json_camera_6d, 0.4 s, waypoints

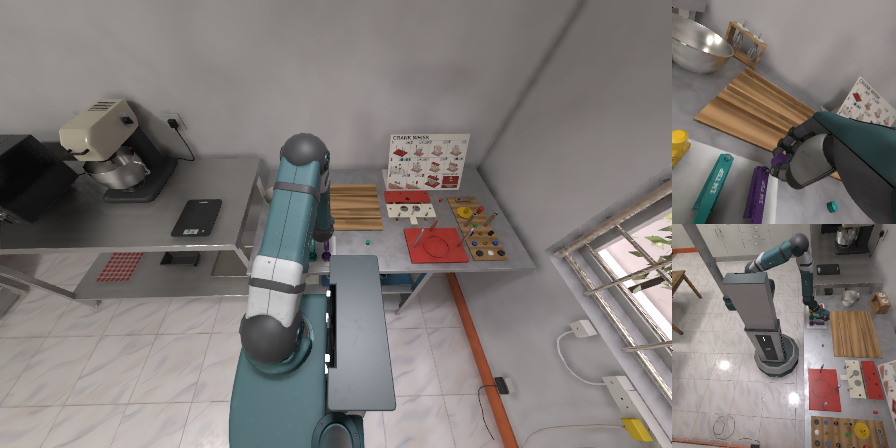R -45 38 1016, -6 52 85, 30 -81 51, 7, tips 14 36 124, 24 60 125, 5 58 125. Base. Head -90 53. Camera 922, 0 -60 -80
{"arm": {"position": [-0.045, 0.038, 1.016], "rotation": [-0.953, -0.285, 0.103, 0.297, -0.807, 0.510], "gripper": 0.007, "thumb": [0.014, 0.036, 0.124], "index": [0.024, 0.060, 0.125], "middle": [0.005, 0.058, 0.125]}, "base": [0.000, 0.000, 0.000], "head": [-1.572, 0.925]}

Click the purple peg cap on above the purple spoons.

{"arm": {"position": [-0.045, 0.047, 1.027], "rotation": [-0.953, -0.285, 0.103, 0.297, -0.807, 0.511], "gripper": 0.000, "thumb": [0.017, 0.065, 0.110], "index": [0.021, 0.044, 0.119], "middle": [0.005, 0.044, 0.118]}, "base": [0.000, 0.000, 0.000], "head": [-1.572, 0.925]}
